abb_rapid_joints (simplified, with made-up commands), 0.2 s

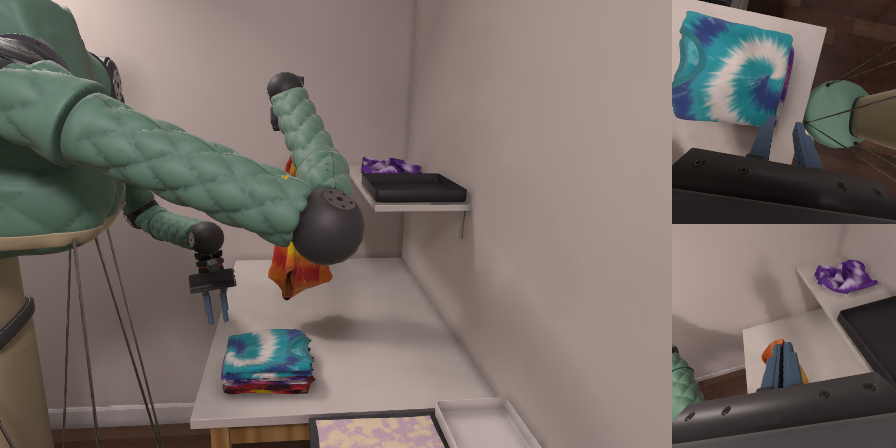R joints 66 17 -67 122 -125 63 18, 595 257 1342, 24 79 -57, 97 -22 10, 2. L joints 0 44 -51 135 30 -75 148, 366 81 899, 11 -38 -92, -99 5 -14, 26. Torso joints 919. Base. Camera 442 -1068 1472, 19 94 -27, 98 -19 2
T_ROB_R: MoveAbsJ [66.0,17.2,-67.4,121.8,-125.2,62.9,17.6], v10, fine, tool0;
T_ROB_R: g_MoveTo 2.5;
T_ROB_L: MoveAbsJ [0.0,43.6,-50.5,135.1,30.0,-74.9,148.5], v10, fine, tool0;
T_ROB_L: g_MoveTo 26.4;
Set_torso [919.4];
Set_base [0.0,0.0,0.0];

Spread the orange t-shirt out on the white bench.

T_ROB_R: MoveAbsJ [66.0,17.2,-67.4,121.8,-125.2,62.9,17.5], v10, fine, tool0;
T_ROB_R: g_MoveTo 0.0;
Set_base [0.0,0.1,0.0];
